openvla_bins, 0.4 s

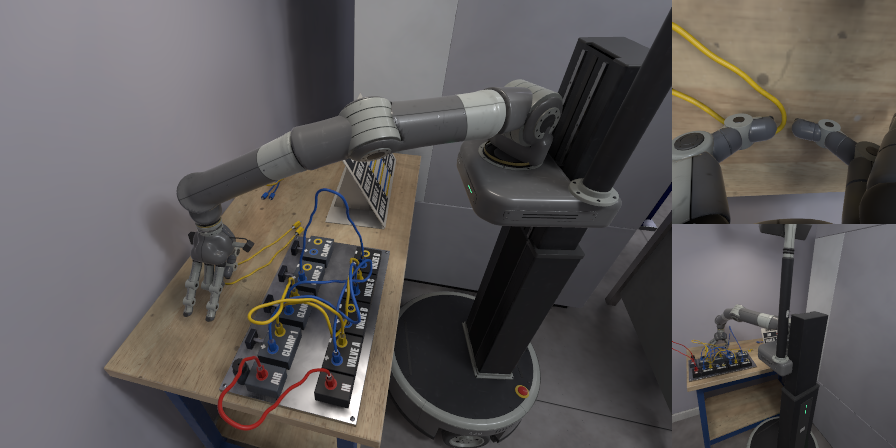R -298 153 957, 0 80 60, -25 58 -78, 15, tips 0 -20 157, 30 123 159, 0 18 160, -30 122 159. Base. Camera 747, -2 -76 -65

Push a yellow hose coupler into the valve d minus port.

128 128 128 128 128 128 23 128 129 128 128 129 127 128 127 128 128 128 128 128 128 128
